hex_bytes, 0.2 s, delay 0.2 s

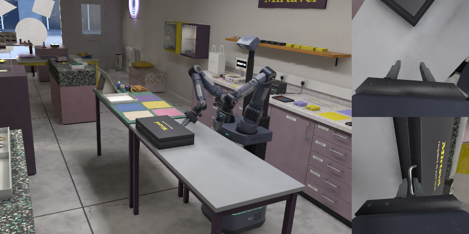R 86 856 2506, -67 67 -32, -60 -74 -29, 17. L 318 762 2197, -32 94 8, 50 10 86, 52. Base. Camera 1774, 1 30 95, 100 -4 0

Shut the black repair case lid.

7FC8027D7800800800D9680080080080080080086E800800800
